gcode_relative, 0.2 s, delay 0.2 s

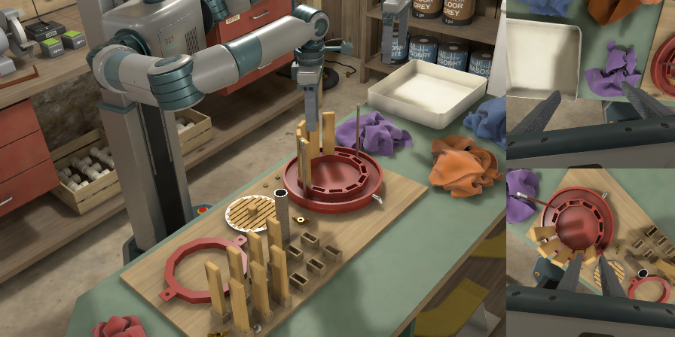R 612 -119 248, 0 1 -100, 31 -95 -1, 34. L 666 340 257, 0 0 -100, 0 -100 0, 128. Base. Camera 1143 -1193 967, -46 68 -58, 86 51 -9

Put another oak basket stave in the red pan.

T1 G91 G1 X7.0 Y-46.2 Z-2.4 A0.2 B0.0 C-5.4 S34.1
